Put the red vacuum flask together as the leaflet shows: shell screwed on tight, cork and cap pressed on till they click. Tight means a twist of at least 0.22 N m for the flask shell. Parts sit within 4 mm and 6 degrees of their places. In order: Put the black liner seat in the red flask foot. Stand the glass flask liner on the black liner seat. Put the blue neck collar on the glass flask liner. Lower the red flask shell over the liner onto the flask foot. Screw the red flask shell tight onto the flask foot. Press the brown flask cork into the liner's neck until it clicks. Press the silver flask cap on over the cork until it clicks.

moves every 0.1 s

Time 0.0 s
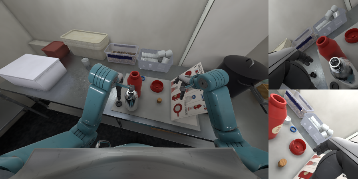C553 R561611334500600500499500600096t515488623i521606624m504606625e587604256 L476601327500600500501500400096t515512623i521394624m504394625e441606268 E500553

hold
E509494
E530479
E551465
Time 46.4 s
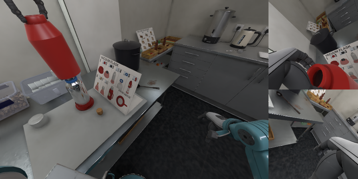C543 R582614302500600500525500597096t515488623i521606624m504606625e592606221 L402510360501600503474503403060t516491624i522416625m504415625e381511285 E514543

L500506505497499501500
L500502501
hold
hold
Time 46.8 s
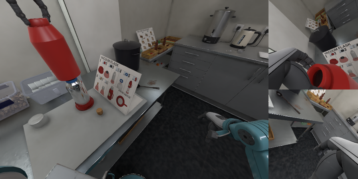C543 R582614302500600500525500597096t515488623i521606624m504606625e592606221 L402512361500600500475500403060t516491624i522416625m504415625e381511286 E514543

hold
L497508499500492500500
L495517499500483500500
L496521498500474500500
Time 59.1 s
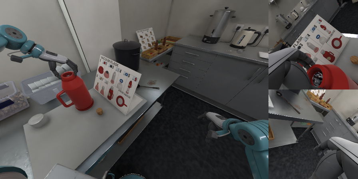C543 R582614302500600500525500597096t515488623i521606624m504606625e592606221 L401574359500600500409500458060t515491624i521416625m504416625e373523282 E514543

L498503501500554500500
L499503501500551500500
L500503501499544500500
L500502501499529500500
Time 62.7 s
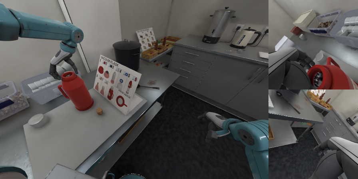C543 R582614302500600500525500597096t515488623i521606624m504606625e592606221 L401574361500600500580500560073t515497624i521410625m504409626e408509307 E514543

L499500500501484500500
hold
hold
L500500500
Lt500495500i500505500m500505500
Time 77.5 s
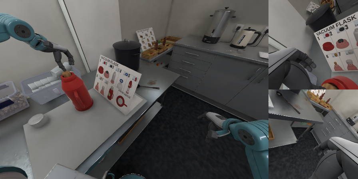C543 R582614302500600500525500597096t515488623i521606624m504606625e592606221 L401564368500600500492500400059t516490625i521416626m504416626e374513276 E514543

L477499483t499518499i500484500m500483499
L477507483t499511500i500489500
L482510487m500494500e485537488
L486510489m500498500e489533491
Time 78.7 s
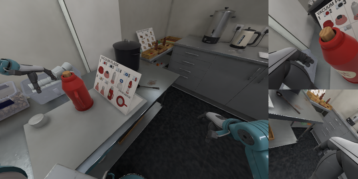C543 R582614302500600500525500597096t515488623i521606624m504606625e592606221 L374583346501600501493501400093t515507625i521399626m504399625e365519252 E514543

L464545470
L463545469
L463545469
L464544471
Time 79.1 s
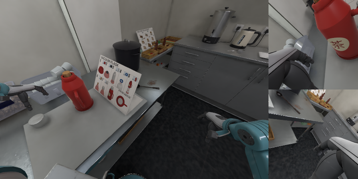C543 R582614302500600500525500597096t515488623i521606624m504606625e592606221 L358603333501600501494501400093t515507625i521399626m504399625e363523245 E514543

L466545473500500501500
L472541477
L482531485500501501500
L491520492
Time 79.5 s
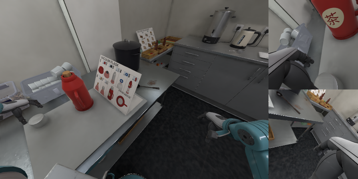C543 R582614302500600500525500597096t515488623i521606624m504606625e592606221 L346619324501600502493502400093t515507625i521399626m504399625e362534242 E514543

hold
L499502499
hold
hold
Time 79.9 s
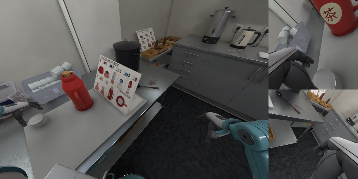C543 R582614302500600500525500597096t515488623i521606624m504606625e592606221 L345621323500600502493502400093t515507625i521399626m504399625e361535242 E514543

L500508499499500500500t500496500i500504500m500505500
L499515497498500500500
L499518498m500505500
L500517499t500497499i500503499m500505500
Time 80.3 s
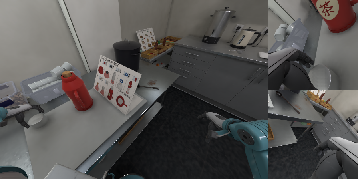C543 R582614302500600500525500597096t515488623i521606624m504606625e592606221 L345627322500600500493500400084t515503625i521404626m504404625e361537244 E514543

L500513500t500496500i500503500m500505500
L500509500t500496500i500504500m500505500
L500505500t500494500i500505500m500505500
L500503500i500504500m500505500
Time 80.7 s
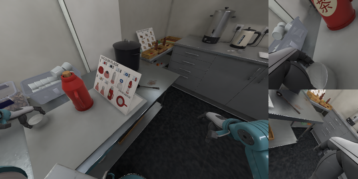C543 R582614302500600500525500597096t515488623i521606624m504606625e592606221 L345631322500600500493500400073t515497624i521409626m504410625e361540245 E514543

Lt500495500i500504500m500505500
Lt500499500i501500500m500501500
Lt500481500i500511500m500506500
L500498500t502462495i499523498m500512498
L500489500t503450489i499532496m500518498
L502477501m500518497
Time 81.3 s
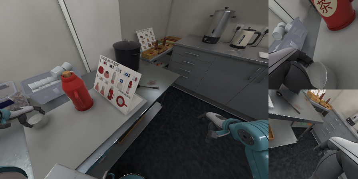C543 R582614302500600500525500597096t515488623i521606624m504606625e592606221 L345629322500600500493500400068t515494625i521411625m504411625e361539245 E514543

L508462505t504451487i499533495m501520497
L515451510t504451487
L520446515
L524446517
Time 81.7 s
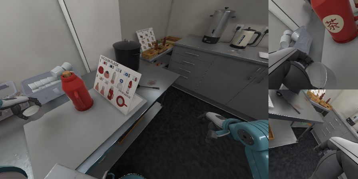C543 R582614302500600500525500597096t515488623i521606624m504606625e592606221 L351610326500600500493500400067t515494625i522411625m504411625e363527242 E514543

L526447519500499499500
L527448520
L528449521e507478506
L528450522
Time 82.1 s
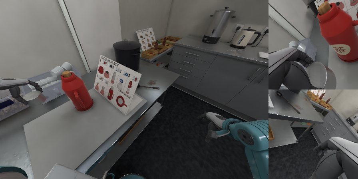C543 R582614302500600500525500597096t515488623i521606624m504606625e592606221 L362587334500600499494499400067t515494625i522411625m504411625e365516243 E514543

L528450523
L527450524
L528451525500501500500
L530453526
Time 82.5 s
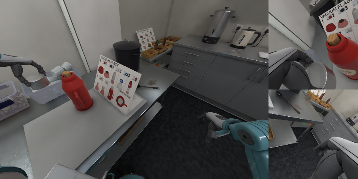C543 R582614302500600500525500597096t515488623i521606624m504606625e592606221 L374566345500600499493499400067t515494625i522411625m504411625e367512250 E514543

L536460527501501500500e507492527
L543470527e511487530
L547484525e514483529
L546498522501500499500e516482526
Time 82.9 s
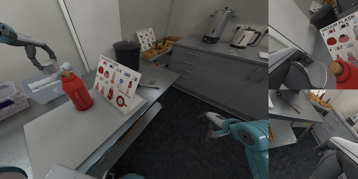C543 R582614302500600500525500597096t515488623i521606624m504606625e592606221 L389554354499600499493499400067t515493625i522411625m504411625e372507262 E514543

L533509514e512489518
L517513507e505498509
L506509502
hold
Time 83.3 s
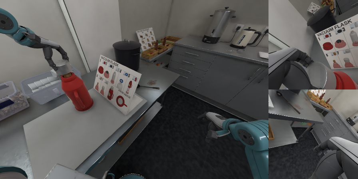C543 R582614302500600500525500597096t515488623i521606624m504606625e592606221 L401557360500600499493499400067t515493625i522411625m504411625e375504267 E514543

hold
hold
L500502500
L501505500
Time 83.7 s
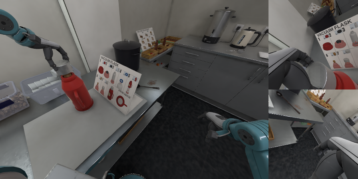C543 R582614302500600500525500597096t515488623i521606624m504606625e592606221 L401558360500600500493500400067t515493625i522411625m504411625e375504267 E514543

L501511499
L500518499
L500521500
L500521500
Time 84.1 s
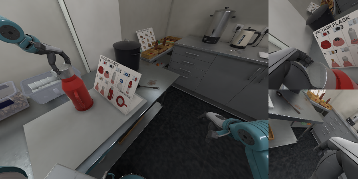C543 R582614302500600500525500597096t515488623i521606624m504606625e592606221 L401564359500600500493500400067t515493625i522411625m504411625e374506268 E514543

L500517500
L500512500
L500509500
L499513500t505451487i498533495
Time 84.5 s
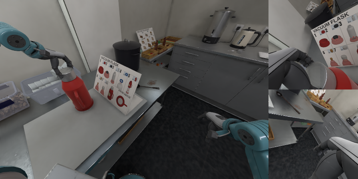C543 R582614302500600500525500597096t515488623i521606624m504606625e592606221 L401569360500600501493501400067t515494625i522412625m504411625e373508269 E514543

L499517500
L499519500
L499519500
hold
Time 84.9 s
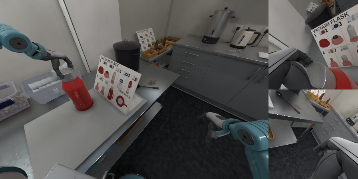C543 R582614302500600500525500597096t515488623i521606624m504606625e592607221 L401570361500600502493502400067t515495624i520413625m503412625e373508270 E514543

L498518499
hold
L498517499
L498512499
L498507499
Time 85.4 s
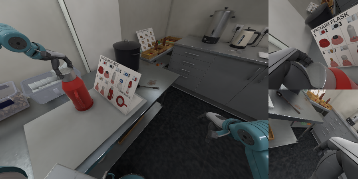C543 R582614302500600500525500597096t515488623i521606624m504606625e592606221 L401569360500600501493501400067t515494624i521412625m503412625e373508269 E514543

L498502500
L499498499
L499497499
hold
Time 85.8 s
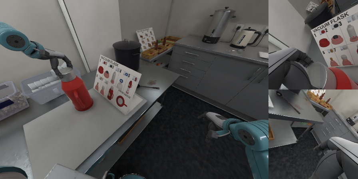C543 R582614302500600500525500597096t515488623i521606624m504606625e592606221 L401569359500600500493500400067t516494624i521412625m504412625e373508268 E514543

hold
Lt503450487m501518497
Lt502461493i500524497m501514498
L500499500t500486500i500508500m500505500e503495502
Lt500501500i500499500m500499500
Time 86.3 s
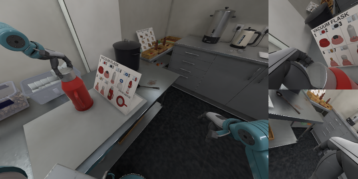C543 R582614302500600500525500597096t515488623i521606624m504606625e592606221 L401569360501600501493501400068t516495624i522412625m504412625e373508268 E514543

L500499499t500501500i499499500m500499500
Lt500501500i499498500m500498500
L500499500t500501500i499498500m500498500
L500499500t500505499i500495500m500495500
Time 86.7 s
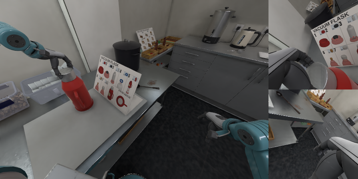C543 R582614302500600500525500597096t515488623i521606624m504606625e592606221 L401569360500600500493500400073t516498624i521409625m504409625e374507269 E514543

Lt500510499i500489500m500490500
L500498500t500511499i500488499m500487500
L500490500t499506500i500493500m500492500
L500481498i500499500m500498500
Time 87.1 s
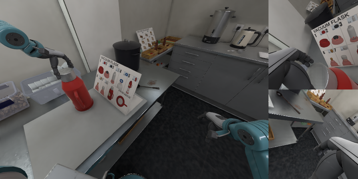C543 R582614302500600500525500597096t515488623i521606624m504606625e592606221 L401567360500600500493500400096t516508623i521397625m504397625e374507268 E514543

L502476490i500503501m500502500
L506477479
L510481463t500499501
L513486450e498488457
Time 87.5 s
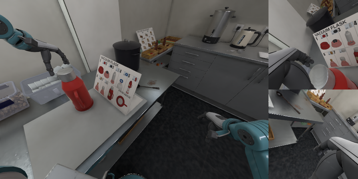C543 R582614302500600500525500597096t515488623i521606624m504606625e592606220 L403557351500600500493500400093t515508624i521400626m504399625e373503259 E514543

L515490446e502487453
L516494448e504490455
L513497459e504495464
L507498472e503498475
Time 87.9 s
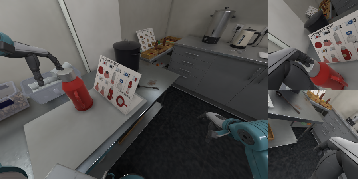C543 R582614302500600500525500597096t515488623i521606624m504606625e592606221 L409554330500600501493501400092t515507625i521400626m504399625e374499241 E514543

L503499485
hold
hold
hold
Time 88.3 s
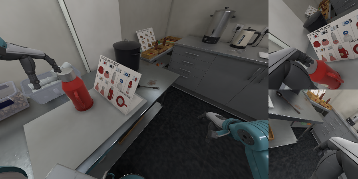C543 R582614302500600500525500597096t515488623i521606624m504606625e592606221 L410554326500600500493500400092t515507625i521400626m504399625e375499237 E514543

hold
hold
hold
hold
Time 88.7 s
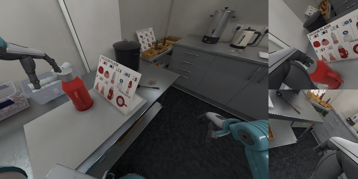C543 R582614302500600500525500597096t515488623i521606624m504606625e592606221 L410554326500600500493500400092t515507625i521400626m504399625e375499237 E514543

hold
hold
hold
hold
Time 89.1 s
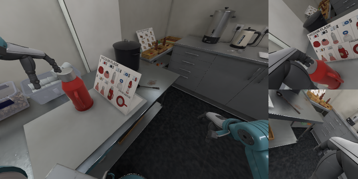C543 R582614302500600500525500597096t515488623i521606624m504606625e592606221 L410554326500600500493500400092t515507625i521400626m504399625e375499237 E514543

done
